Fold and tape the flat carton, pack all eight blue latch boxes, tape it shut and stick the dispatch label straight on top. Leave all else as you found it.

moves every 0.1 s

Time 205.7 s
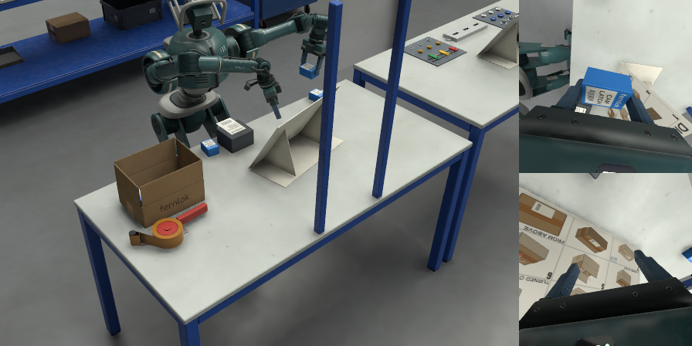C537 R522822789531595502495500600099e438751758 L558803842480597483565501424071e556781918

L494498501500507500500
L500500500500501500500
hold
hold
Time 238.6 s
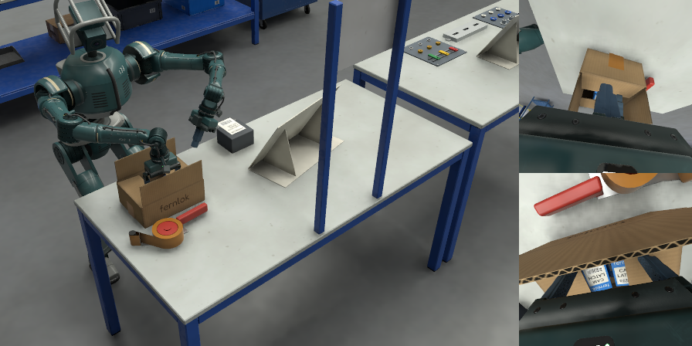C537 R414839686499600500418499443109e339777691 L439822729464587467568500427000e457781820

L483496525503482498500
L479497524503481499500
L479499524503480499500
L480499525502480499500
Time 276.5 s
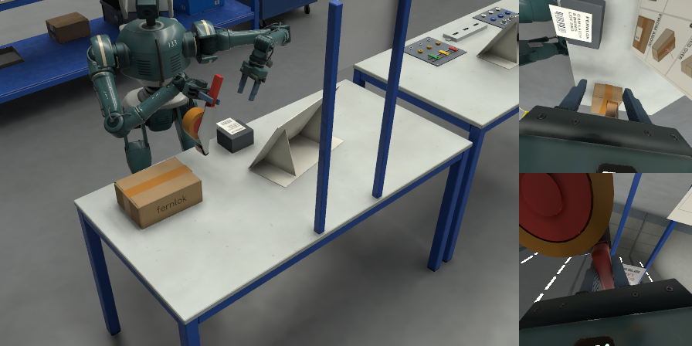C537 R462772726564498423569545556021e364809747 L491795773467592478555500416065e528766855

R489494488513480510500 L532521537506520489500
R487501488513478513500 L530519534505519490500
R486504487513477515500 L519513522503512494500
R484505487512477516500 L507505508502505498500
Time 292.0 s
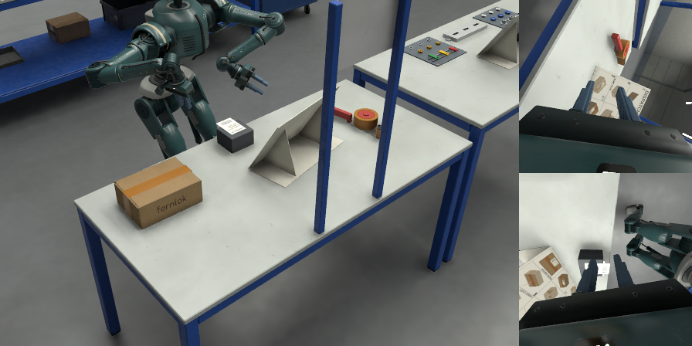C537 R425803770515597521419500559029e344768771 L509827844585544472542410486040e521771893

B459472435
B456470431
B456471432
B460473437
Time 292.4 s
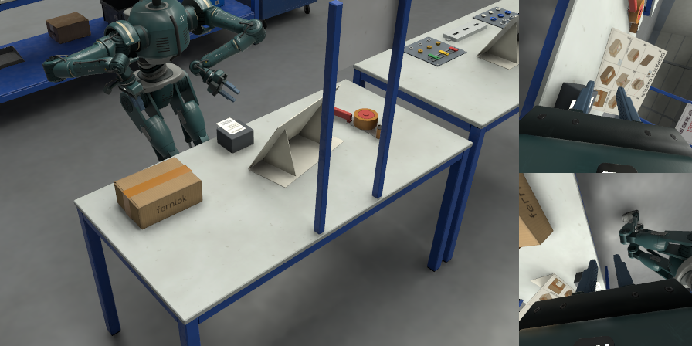C537 R379803770519597517433500574029e300768788 L476827827578544456538410478040e497771872

B467477447
B476483461
B486491478
hold
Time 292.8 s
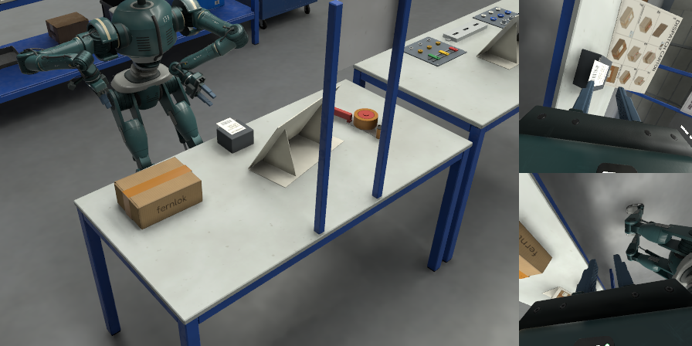C537 R350803776522597515442500582029e274768803 L454827820572544447535410474040e481771862

hold
hold
hold
hold
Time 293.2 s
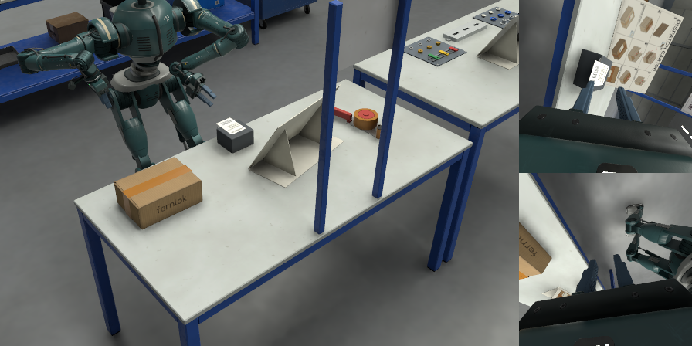C537 R351803775521597515442500582029e275768802 L455827820572544447535410474040e481771862

hold
hold
L508515494495507494500
L515529487489514489500
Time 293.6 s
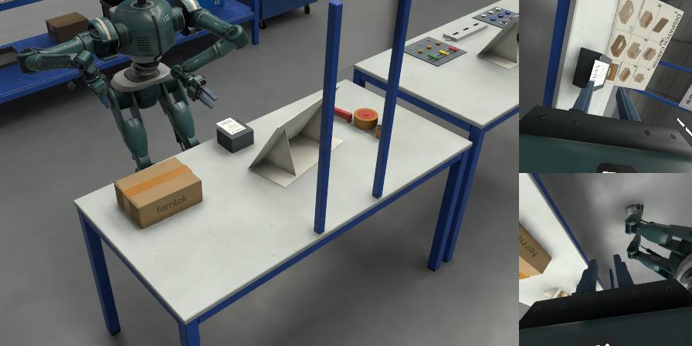C537 R351803776521597515442500582029e275768802 L457831818571537440528407476040e481771862

L518535485487517487500
L517532485488517488500e502523505
L515525485491513491500e507524511
L515517484495508495500e509520514
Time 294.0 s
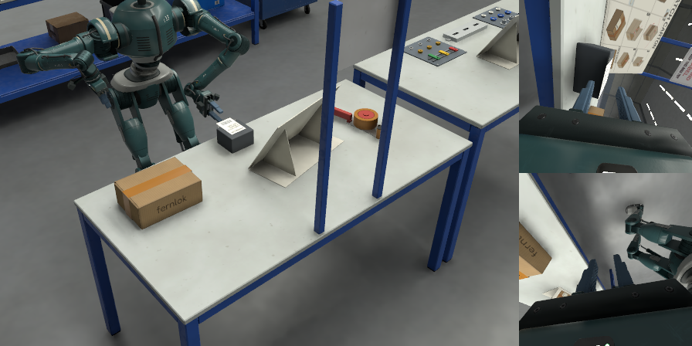C537 R351803776521597515442500582029e275768802 L463843812560516422510401488040e482780864

L514510482497504498500e509513513
L513505483499501499460e508508511
L509501489e505504507
hold
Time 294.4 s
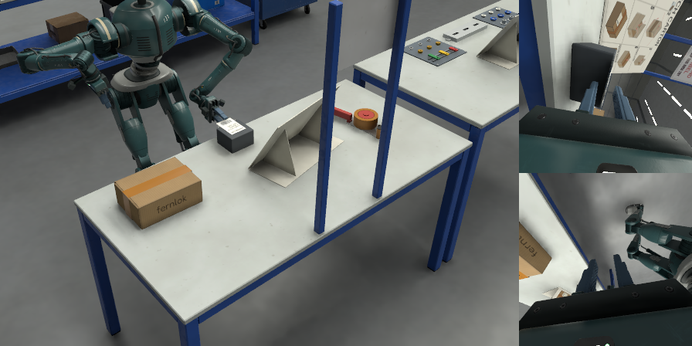C537 R351803776521597515442500582029e275768802 L468845806559514421508401489024e485784868

hold
hold
hold
hold
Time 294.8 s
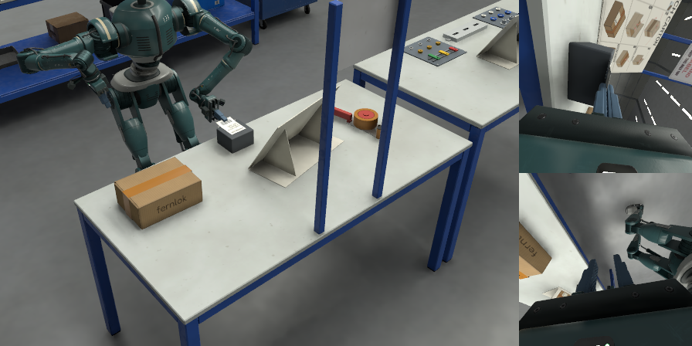C537 R351803776521597515442500582029e275768802 L468844806559513420507401490000e485784868

hold
hold
hold
R519505486502498498500 L497498505e505501506
R538509473504496496500 L493491510e509503512
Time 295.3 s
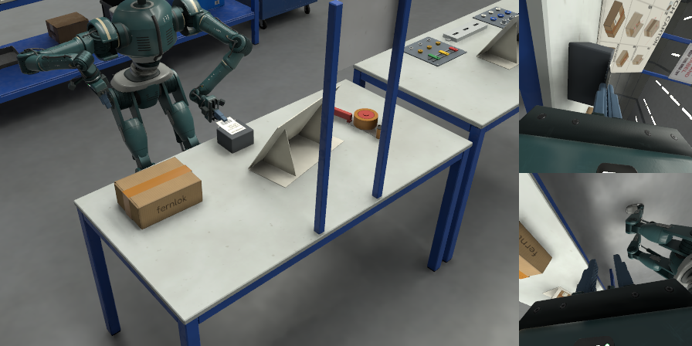C537 R353804773522596516442500581029e277769800 L468843806559512420507401490000e485784869

R547512468505495495500 L489484515e511503515
R546511468504495494500 L488479516e510504515
R546511468504496494500 L487478518e510506516
R547511467504496494500 L485477519501500501500e509510518
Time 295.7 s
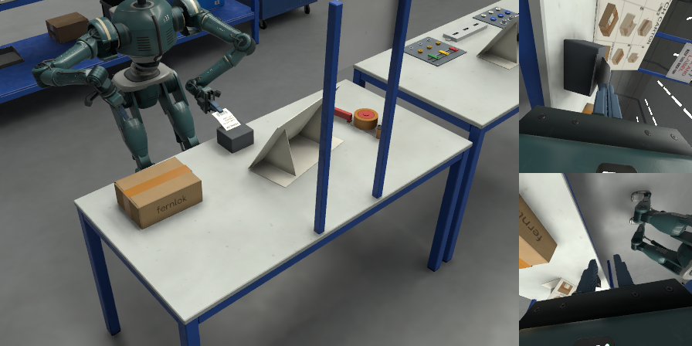C537 R373808760528593525436499577029e295776785 L463836813559514421508401489000e490786875

R547511467504495494500 L484474520502501502500e508510519
R546512467504495495500 L482472519503502502500e507510518
R546512467504496495500 L481473508504504503500e506507514
R543510469503496495500 L481476493505508503500e504499507
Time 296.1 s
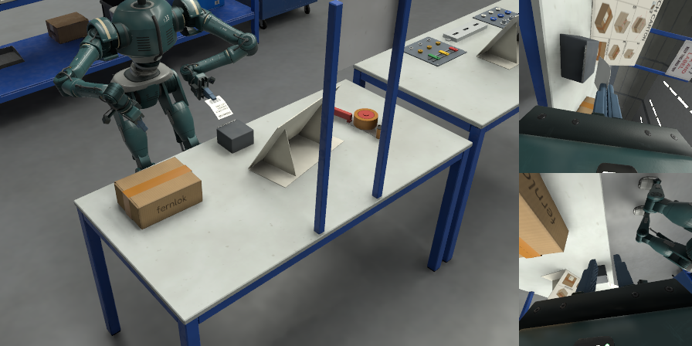C537 R392813746533588534430499572029e319779777 L455824820556520420512402483000e493790883

R527507480501498496500 L482481472505514502500e504485500
R510503492 L483486456504520501500e505473497
L483489446503525500500
R500500500500500500500 L483492444503528500500
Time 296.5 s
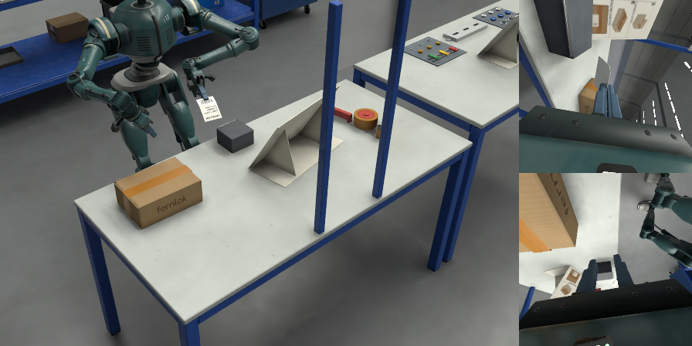C537 R399815741535586536429500570029e328779775 L447818804533527409507404474000e495781882

L481493453503531500500
L478492465503532500500
L475492474504533500500e505472506
L474492477504534500500e501475501
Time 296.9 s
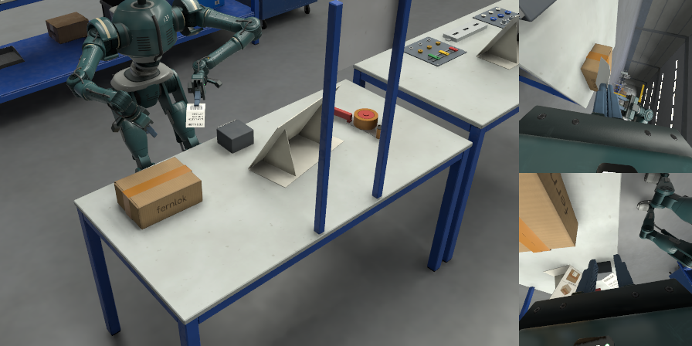C537 R399815741535586536429500570029e329779775 L438814788490531405494405469000e497770884

L474492474504534500500e496478492
L475493470504534500500
L476492464504533500500
L480493463503531500500
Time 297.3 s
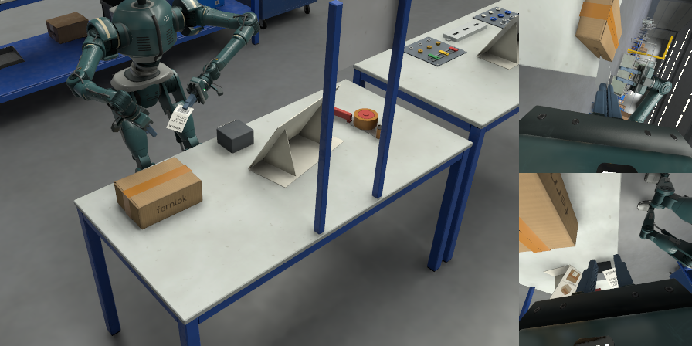C537 R399815741535586536429500570029e329779775 L427811775447536423479407471000e493764877

L488495476502520500500
hold
hold
hold
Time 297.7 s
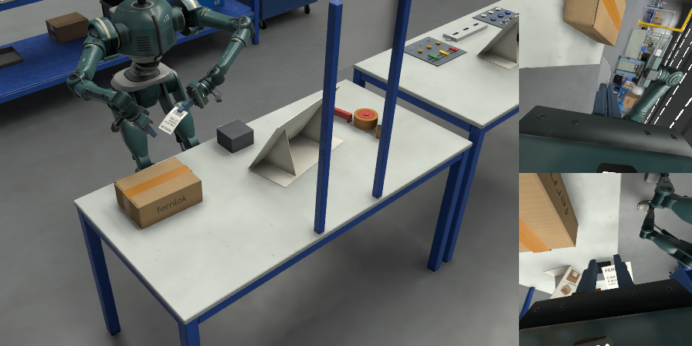C537 R399815741535586536429500570029e329779775 L424809769435537434474407474000e489765870

hold
hold
R501500500 L501501500
hold
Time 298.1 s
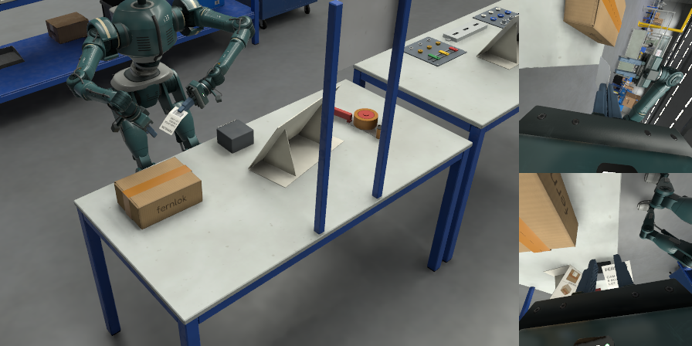C537 R399815741535586536429500570029e329779775 L424809769435537434474407473000e489765870

hold
hold
B501500500
B507499498
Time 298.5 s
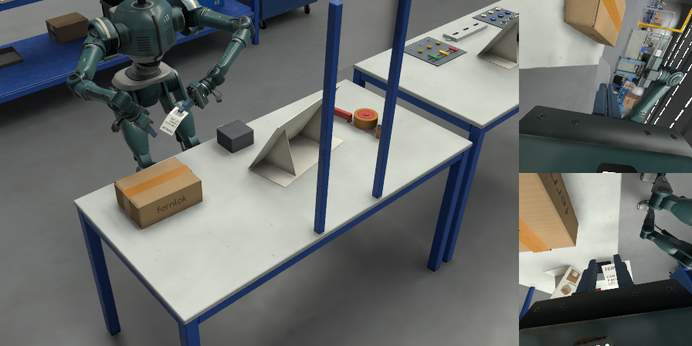C537 R400815741535586536429500570029e329779775 L424810769435537434474407474000e489765870

B517496493
L501501498 B529492488
B541489484
B551486480
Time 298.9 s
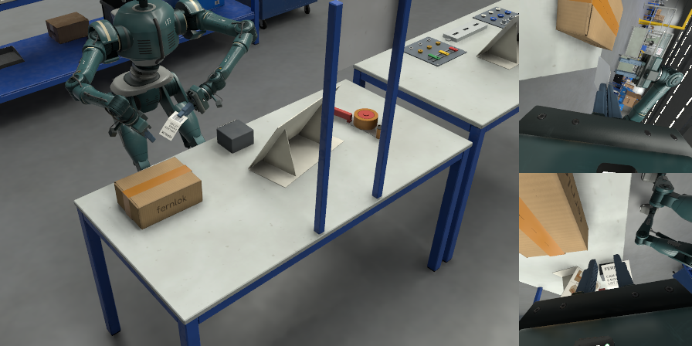C537 R399814729536586535431500572029e329779766 L424809757433537436473407474000e492765856

B557484477
B561483476
B562483475
B562483475
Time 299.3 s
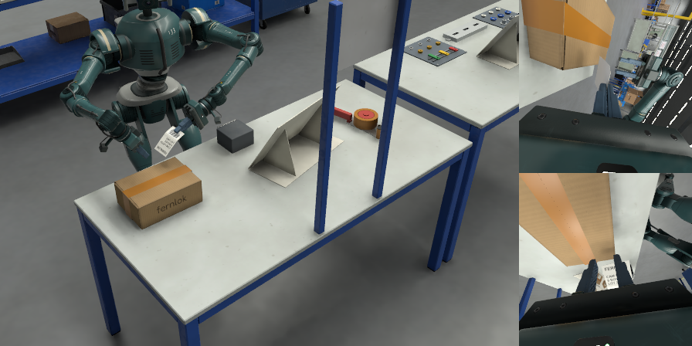C537 R396815703539586532436500577029e329779745 L423810729429537441471407476000e497765823

B559484477
B553486479
B544488482
B534491486
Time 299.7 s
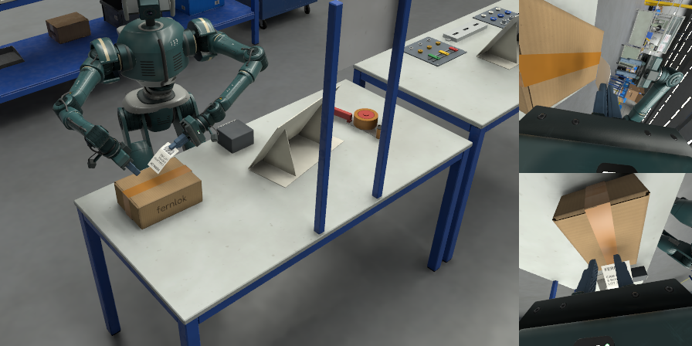C537 R391815679541586530441500581029e327779725 L420810703425537446470407478000e501765792

B522494491
B510497496
hold
hold
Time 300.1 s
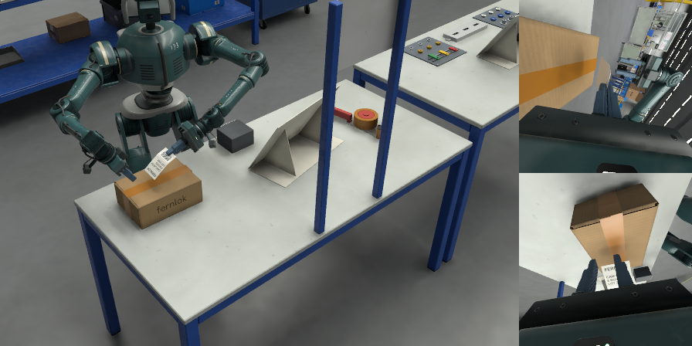C537 R390815673541586529443500582029e327779720 L419810696424537447470407479000e501765785

hold
hold
hold
hold
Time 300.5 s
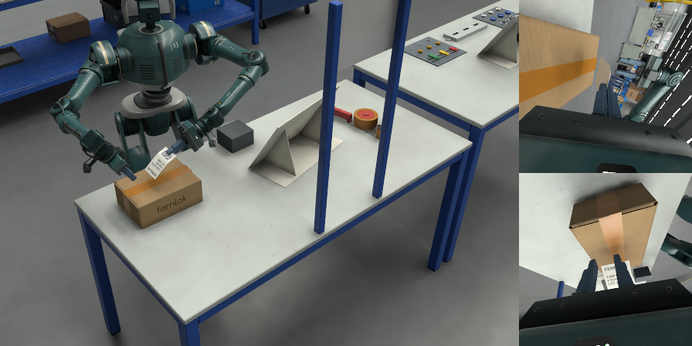C537 R390815674541586529443500582029e327779720 L419810697424537447470407479000e501765785

R503502500 L499508490500499500500
R506505500 L498517480500498500500
R507507501500499500500 L498521480
R507506501 L499520486500499500500
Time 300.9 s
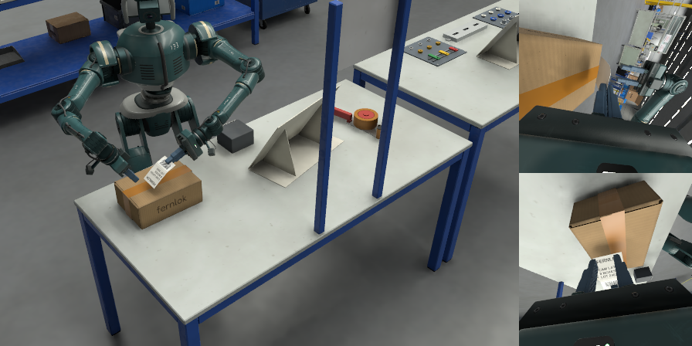C537 R392817674541586529442500582029e328780720 L419816690425537446470407478000e497770781

R507505501 L499520492500499499500
R507506501 L499520496
R506506500 L500519500502499497500
R506506500500499500500 L503518503504499495500
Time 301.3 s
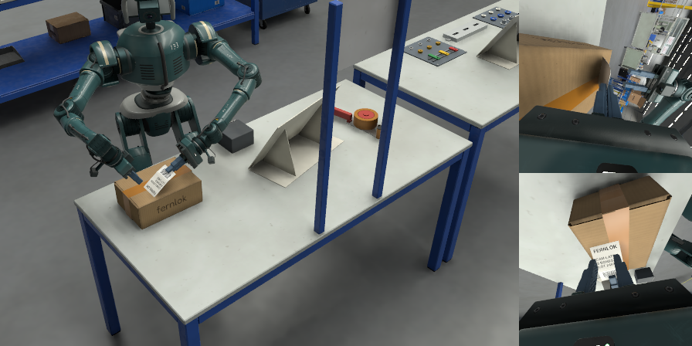C537 R395819674541586529442500581029e330781720 L418825689427541445467409476000e494776780

R507505501 L504516504506500492500
R507506501 L505517505507501490500
R506506500 L505516504509500489500
R508508502 L505516503509500488500
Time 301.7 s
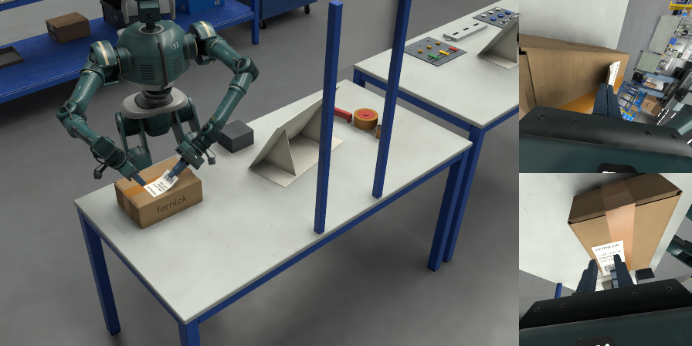C537 R398822674541586530441500581029e332782720 L420832691433556451455417466000e490768777

R516518509500499500500 L503509501506500492500
R522528516
R519528514 L502501501501500499500
R511522508
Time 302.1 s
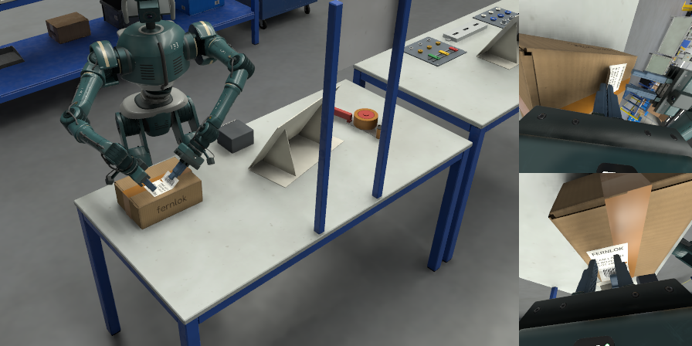C537 R405832679540586530441500580029e334787720 L421833691436561453451421463000e486763775

R504518503
R502515502
R500509500
hold
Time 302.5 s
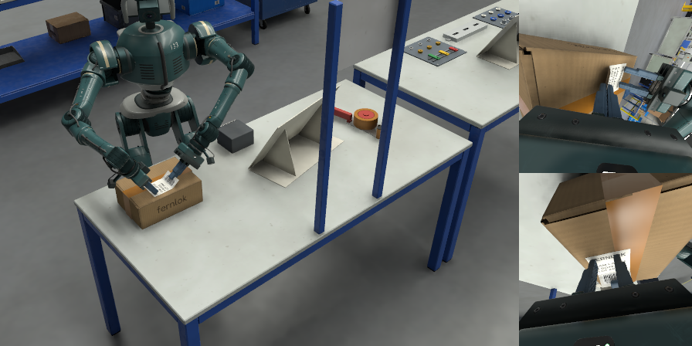C537 R406835680541586530441500580030e335789721 L421833691437561453451421463000e486763774

hold
L502501500500500500510
hold
hold
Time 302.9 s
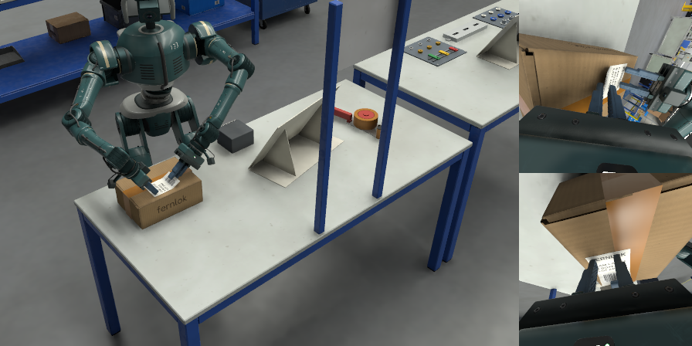C537 R406835679541586530440500580030e335789721 L421833691436561453451421463010e486763775

hold
hold
hold
hold
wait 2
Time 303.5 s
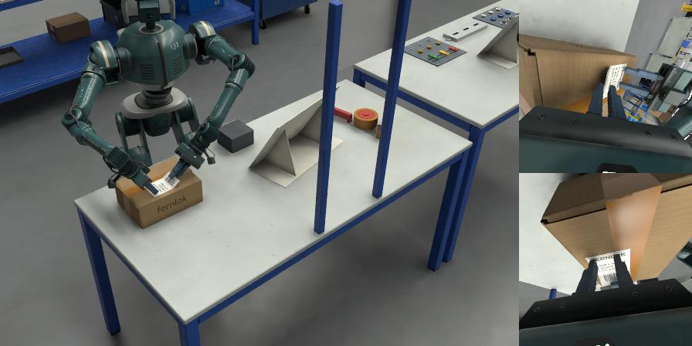C537 R406835680541586530440500580030e335789721 L421833691437561453451421463010e486763775

L499501500
hold
hold
L500500499
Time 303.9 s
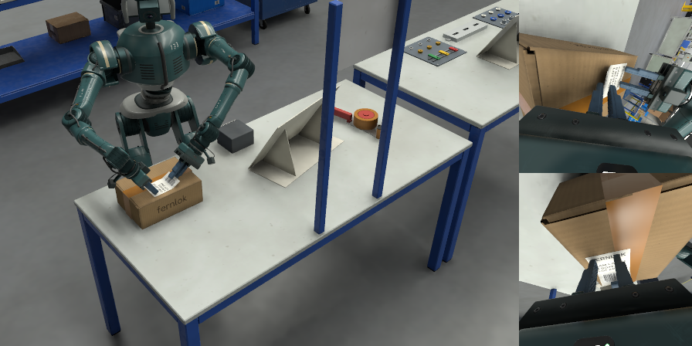C537 R406835680541586530440500580030e335789721 L421833691437561453451421463010e486763775

hold
hold
L505495503
L511489508
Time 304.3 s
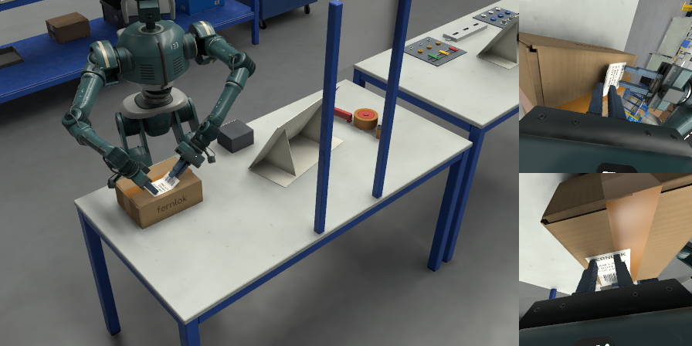C537 R406835680541586530440500580030e335789721 L422831692437561453451421463010e487762775

L516483510
R500506500 L517479512
R500500501 L520472514
R502493502 L523466516
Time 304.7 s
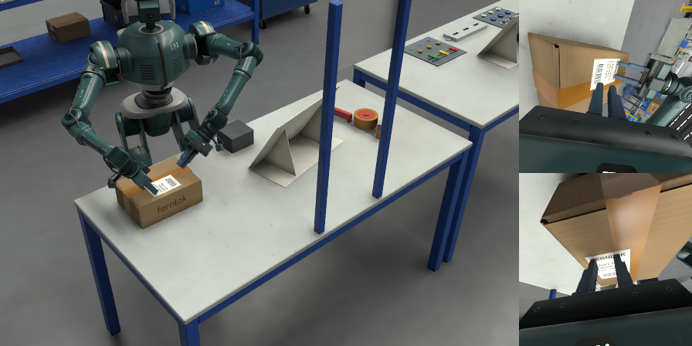C537 R406835680540586530441499580029e335789721 L430821698437561453451421463010e494754781

R509490506 L525464519501500499500
R515491511e501494498 L527465521502501498500
R517499513e502498499 L530469523503501496500
R514504510 L533473525503500495500
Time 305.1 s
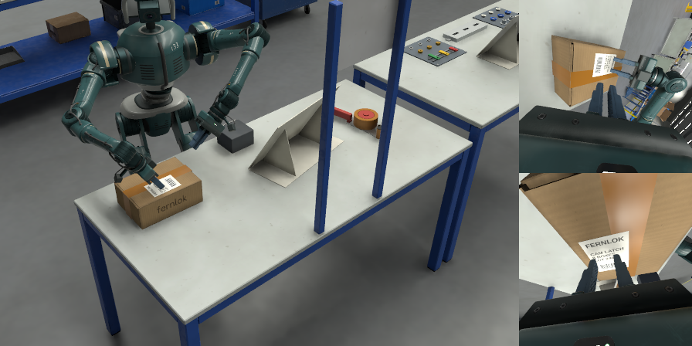C537 R412833684540587530441500580029e335788720 L442807707439565455448424462010e501740792

R508509506 L535475526504500495500
R502511502 L534478525505500495500
R500508501 L521487516e506488518
R500503500 L507496506e504498506
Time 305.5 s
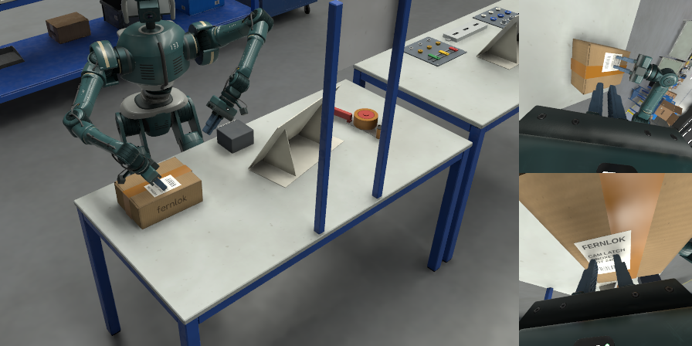C537 R413835685541586530441500581029e336790721 L453799715443570457444429458010e505730804

R503496501 Le501502500
R506490505
R515490511 L500500499500500499500
R521498516
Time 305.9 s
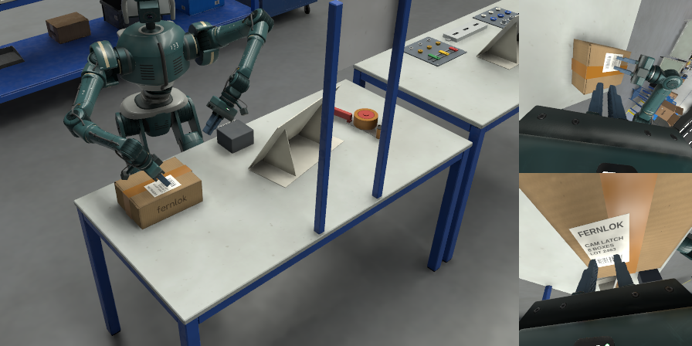C537 R417832688540587530441500580029e337789720 L454799715443571458443429458010e505731804

R516508512
R506513504
R500509500
hold
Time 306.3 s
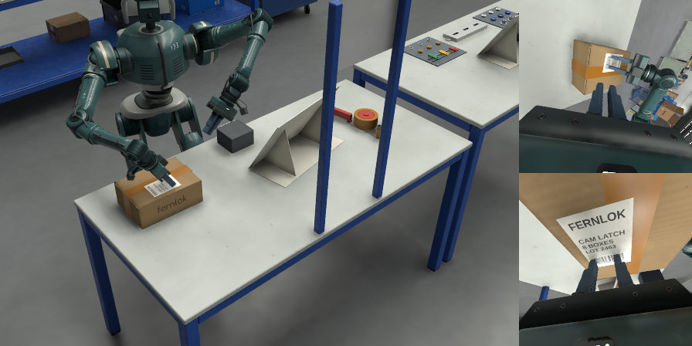C537 R420835690541586530441500580029e339791721 L454799715444571458443429458010e505730804

hold
R496489499
R490475498
R479465495
